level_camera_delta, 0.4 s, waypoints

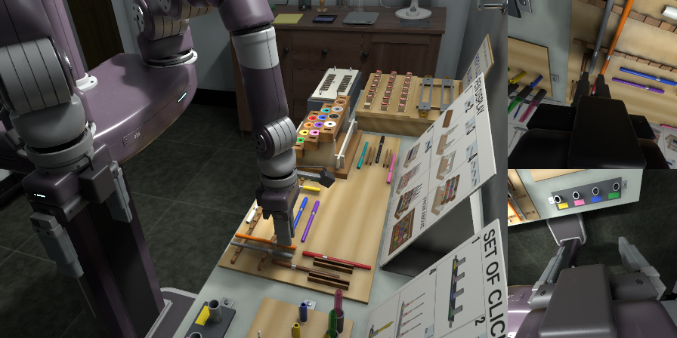R -234 365 400, 0 100 0, -35 0 -94, 94. L 19 587 619, 5 99 -9, 31 7 95, 16. Base. Camera 1459, -4 56 83, 100 8 0

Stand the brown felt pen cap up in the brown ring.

R500500500 L526529464504508489500 B500500500
